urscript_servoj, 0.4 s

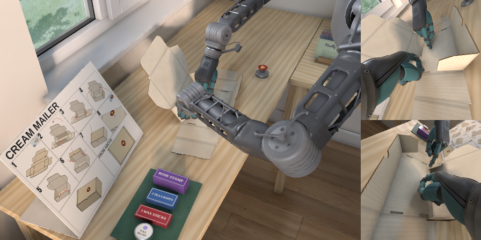R joints 47 43 -79 101 62 -46 -9, 450 -84 16, -5 -7 -100, 41 91 -9, 0, tips 32 78 95, 29 110 121, 5 40 64, -10 37 59. L joints 40 46 -66 98 72 -45 -28, 486 121 31, 1 -1 -100, -38 92 -1, 0, tips 32 -78 94, 30 -111 121, 6 -40 64, -10 -38 59. Torso joints 370. Base. Camera 320 1049 873, 16 -74 -66, -98 -19 -2
servoj([0.8224, 0.7557, -1.3827, 1.7680, 1.0796, -0.7977, -0.1633]) # right
rq_move(255) # right
set_thumb([0.032, 0.078, 0.095]) # right
set_index([0.029, 0.110, 0.121]) # right
set_middle([0.005, 0.040, 0.064]) # right
set_ring([-0.010, 0.037, 0.059]) # right
servoj([0.6983, 0.8036, -1.1582, 1.7062, 1.2607, -0.7882, -0.4883]) # left
rq_move(255) # left
set_thumb([0.032, -0.078, 0.094]) # left
set_index([0.030, -0.111, 0.121]) # left
set_middle([0.006, -0.040, 0.064]) # left
set_ring([-0.010, -0.038, 0.059]) # left
set_torso([0.370])
set_base([0.000, 0.000, 0.0000])

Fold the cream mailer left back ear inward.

servoj([0.8251, 0.7433, -1.3976, 1.7560, 1.0532, -0.8360, -0.1393]) # right
set_index([0.026, 0.098, 0.125]) # right
servoj([0.7244, 0.8524, -1.1167, 1.6107, 1.5625, -0.9134, -0.9435]) # left
set_thumb([0.033, -0.078, 0.094]) # left
set_index([0.029, -0.110, 0.121]) # left
